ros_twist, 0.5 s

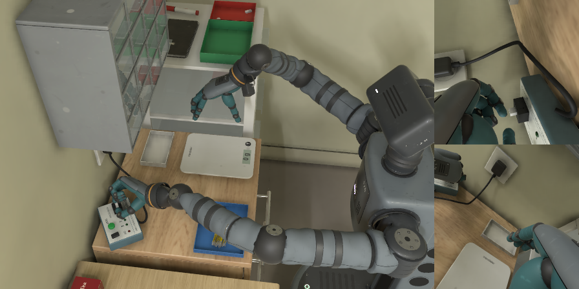R 499 -178 201, 0 0 -100, 100 0 0, 96, tips 15 -12 123, 21 106 124, 4 106 125, -13 107 122, -28 104 102. L 744 62 67, 76 37 -53, -48 87 -9, 8, tips 17 -30 107, 18 -64 108, 6 -43 74, -10 -40 66, -21 -39 59. Camera 384 736 1023, 9 -70 -71, -99 -12 0

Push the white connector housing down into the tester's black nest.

right_twist: {linear: {x: 0.000, y: 0.000, z: 0.000}, angular: {x: 0.00, y: 0.00, z: 0.00}}
right_gripper: {position: 0.096}
right_thumb: {thumb_x: 0.000, thumb_y: 0.000, thumb_z: 0.000}
right_index: {index_x: 0.000, index_y: 0.000, index_z: 0.000}
right_middle: {middle_x: 0.000, middle_y: 0.000, middle_z: 0.000}
right_ring: {ring_x: 0.000, ring_y: 0.000, ring_z: 0.000}
right_little: {little_x: 0.000, little_y: 0.000, little_z: 0.000}
left_twist: {linear: {x: -0.098, y: 0.019, z: 0.091}, angular: {x: 0.00, y: 0.00, z: 0.00}}
left_gripper: {position: 0.024}
left_thumb: {thumb_x: -0.002, thumb_y: 0.017, thumb_z: 0.000}
left_index: {index_x: -0.002, index_y: -0.017, index_z: 0.000}
left_middle: {middle_x: 0.000, middle_y: 0.000, middle_z: 0.000}
left_ring: {ring_x: 0.000, ring_y: 0.000, ring_z: 0.000}
left_little: {little_x: 0.000, little_y: 0.000, little_z: 0.000}
